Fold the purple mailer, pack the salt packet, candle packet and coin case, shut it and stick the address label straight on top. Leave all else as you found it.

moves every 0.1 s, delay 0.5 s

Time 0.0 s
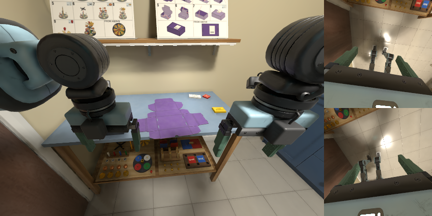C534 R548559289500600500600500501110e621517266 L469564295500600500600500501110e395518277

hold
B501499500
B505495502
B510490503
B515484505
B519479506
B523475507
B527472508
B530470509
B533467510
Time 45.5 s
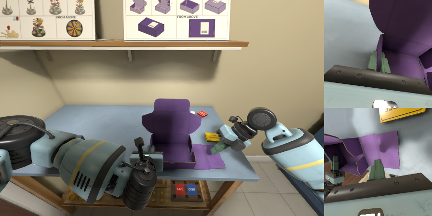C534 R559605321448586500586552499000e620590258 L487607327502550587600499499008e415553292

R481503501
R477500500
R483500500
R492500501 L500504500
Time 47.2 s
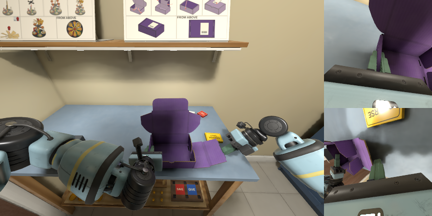C534 R561609321439579501579561499000e621593253 L487607327502550587600499499008e415554292

R476485505523508482540
R477490507522507482540
R476496508520505483530
R474501507518503485500
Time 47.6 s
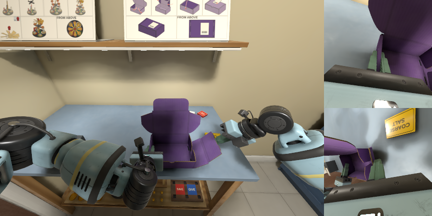C534 R554595328454583532588548500000e620590257 L487607327501550587600499499008e416554292

R474508504511502486500
R477514502504500487500
R483520502500500492500
R490524501
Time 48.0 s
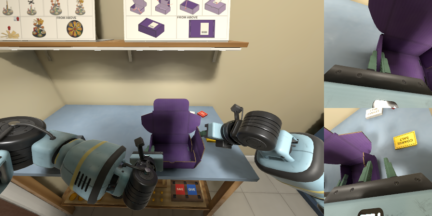C534 R543588330485573567598520500048e610590268 L487607327501550587600500499008e416554292

R495521501
R498515501500499500492
R500511501e504501497
R501511500
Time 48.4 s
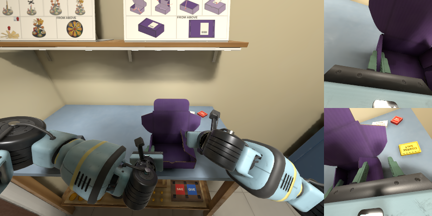C534 R533592332500564577600501499056e600592273 L487607327501550587600500499008e416554292

R502508501
hold
hold
hold
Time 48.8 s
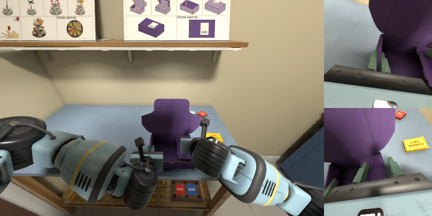C534 R530599332500564577600500499049e599595272 L487607327501550587600500499008e416554292

R501510501499500500487
R502518501499500499480
R503519502499501494500
R503514504499501491486
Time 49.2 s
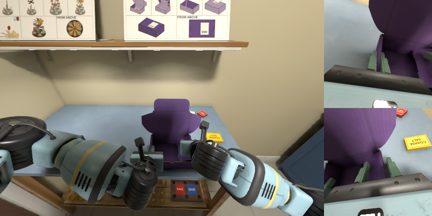C534 R531601332500564577600500500048e600595271 L487607327501550587600500499008e416553292

R504506504
R503502502499500498490
R505501502499500497490
R506501502498501494500
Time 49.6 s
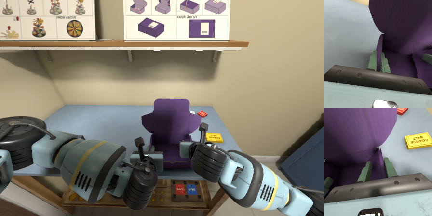C534 R531605332501564577600499500028e600597269 L487607327501550587600500499008e416553292

R505502502498501493500 L501506499
R503501502499501496500
R502501502499501498495
hold
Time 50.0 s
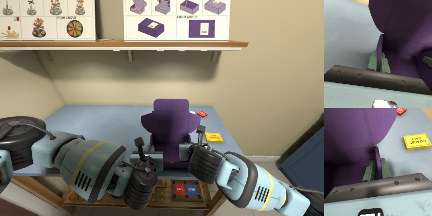C534 R532606332504563577600494500017e601596270 L487607328500550587600500500008e416553292

R502503502
R501507502500501497500
R501511502500501496500 L501506499499501500500
R501515502e498501500
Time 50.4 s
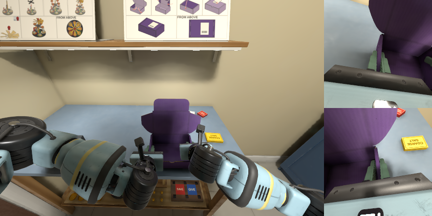C534 R533606332507564577599489500011e600596270 L487607327500550587600500500008e416553292

R501520502e500502499
R501523501
R501524501497501496510
R501523501496501495504
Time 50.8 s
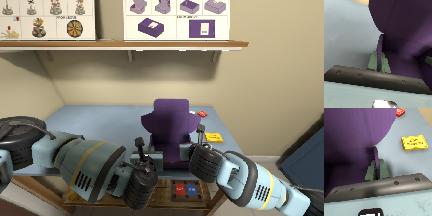C534 R533606333507563577599489500011e600596270 L487607328500550587600500500008e416554292

R501522501
R500518502500501496500
hold
hold
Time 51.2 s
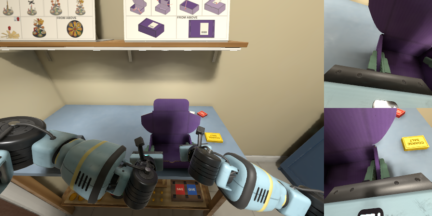C534 R533608333507561579599489500013e601596270 L487607328500550587600500500008e416554292

hold
hold
hold
L501506499499501500510
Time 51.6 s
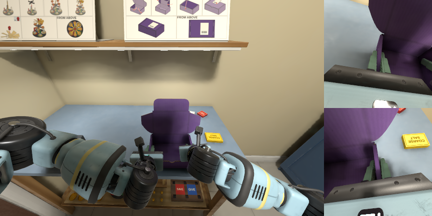C534 R533610333509565575599486501017e600596271 L487607328500550587600500500008e416554292

L501506499499501500508
hold
hold
L500501503495500500500
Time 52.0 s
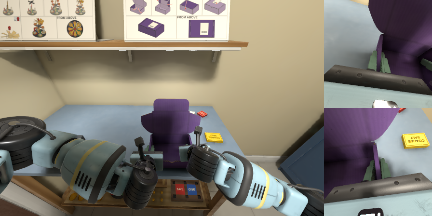C534 R533610332509566574599486501017e600596271 L487607328500550587600500500008e416554292

L501501505484500500500e494487499
L501500509482500501500
L500499513490500504500
L498502514497500507495
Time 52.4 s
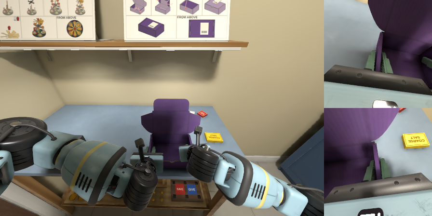C534 R533610332509566574599486501017e600596271 L487608327501551586600501499016e416554292

L498503513500500510500
L498502509501500509500
L499502506500500505497
L499503504500499501496
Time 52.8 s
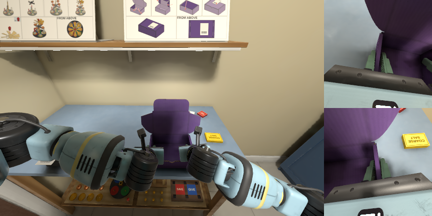C534 R533610333509566575599486501017e600596271 L487608330499566575600503499016e415550292

L499506503
L499510503500499501500
L499514503e505505501
L499517503e506506501
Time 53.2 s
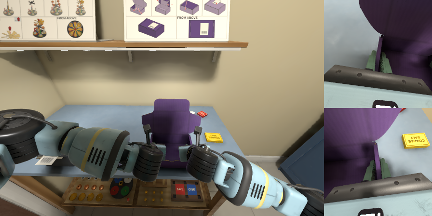C534 R533610333509566574599485501017e600596271 L487608333493565575599513498013e418549293

L499518502e506508501
L499519502500498502510e508508502
L499518502500498503500e509508502
L499517502501499504500
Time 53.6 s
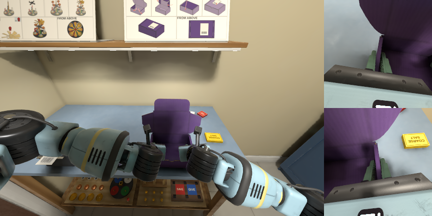C534 R533611333509566574599485501017e600596271 L487610333494565576599512497014e418549293

L500515503
hold
L500515503503499501492
hold
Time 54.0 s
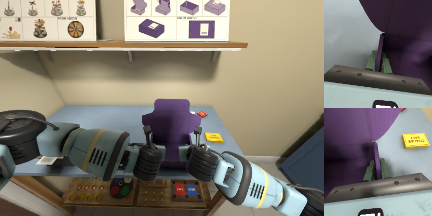C534 R533610333509566575599485501017e600596271 L487611334493566575599512498021e418549294

hold
L500514504
hold
hold
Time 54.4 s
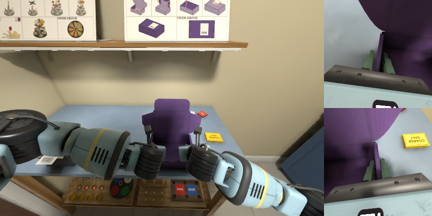C534 R533610333509566575599485501017e600596271 L487611333492568573599514497017e419549294

L500516504
L500518504
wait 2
R498493499504502506523 L500495501504499495524
R497473495502503513500 L499474498503499489500e481490495
